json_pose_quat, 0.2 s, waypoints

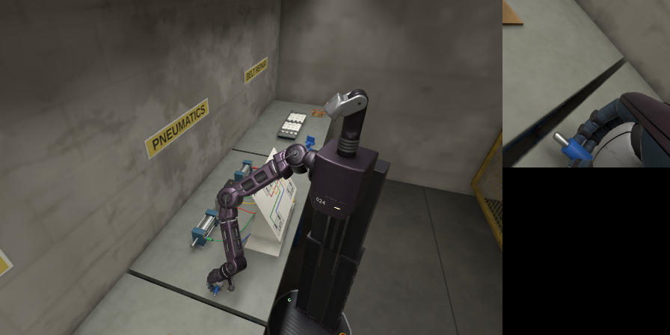R 423 -311 40, 0 0 -100, 48 -88 -1, 11, tips 12 25 105, 20 49 105, 6 49 105, -8 34 49, -18 34 44. Base. Camera 855 221 1132, -65 -51 -56, -61 79 0
{"arm": {"position": [0.423, -0.311, 0.040], "rotation": [0.003, -0.969, -0.247, 0.002], "gripper": 0.011, "thumb": [0.012, 0.025, 0.105], "index": [0.020, 0.049, 0.105], "middle": [0.006, 0.049, 0.105], "ring": [-0.008, 0.034, 0.049], "little": [-0.018, 0.034, 0.044]}, "base": [0.000, 0.000, 0.000]}

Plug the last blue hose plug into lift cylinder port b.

{"arm": {"position": [0.423, -0.311, 0.060], "gripper": 0.000, "thumb": [0.014, 0.042, 0.100], "index": [0.019, 0.040, 0.102], "middle": [0.005, 0.041, 0.102], "ring": [-0.008, 0.035, 0.048], "little": [-0.018, 0.035, 0.043]}}
